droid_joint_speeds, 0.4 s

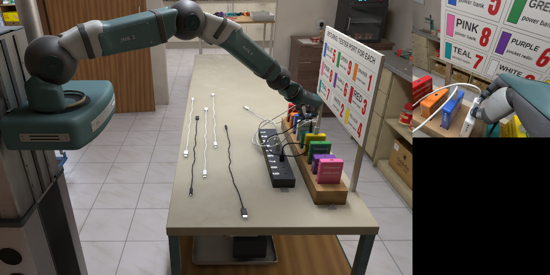R joints -24 72 57 3 34, 771 357 146, 10 41 -91, 100 -4 9, 7, tips 17 32 124, 16 63 126, 7 45 64. Torso joints 800. Base. Camera 441 -782 639, -3 89 -45, 100 2 -1

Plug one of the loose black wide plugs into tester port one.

[0.03, -0.19, 0.20, -0.01, -0.01, 0.85, -0.005, 0.001, 0.000, -0.002, -0.003, -0.001, 0.000, -0.005, 0.017, 0.001, 0.000, 0.000, 0.000]
